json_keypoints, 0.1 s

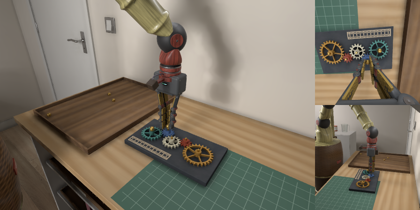R 667 -205 906, 0 0 -100, -29 96 0, 14. Camera 316 -639 1277, 51 72 -48, 82 -57 0
{"arm": {"points": [667.3, -205.6, 1026.3, 671.6, -221.2, 906.2, 661.9, -189.1, 906.4]}}

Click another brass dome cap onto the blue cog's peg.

{"arm": {"points": [667.0, -205.7, 1021.6, 669.4, -215.0, 901.6, 663.6, -195.8, 901.7]}}
